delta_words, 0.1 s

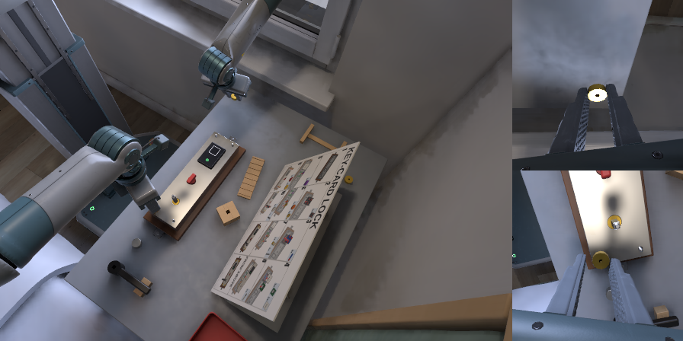R -230 756 289, 0 100 0, 59 0 -80, 32. L -29 794 678, 15 89 42, -95 0 32, 24. Base. Camera 852, 5 89 45, 100 -5 0

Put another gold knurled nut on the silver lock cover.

R down 1 near 1 tipaway 0 L left 23 up 33 near 69 cw 6 close 10 B500500500
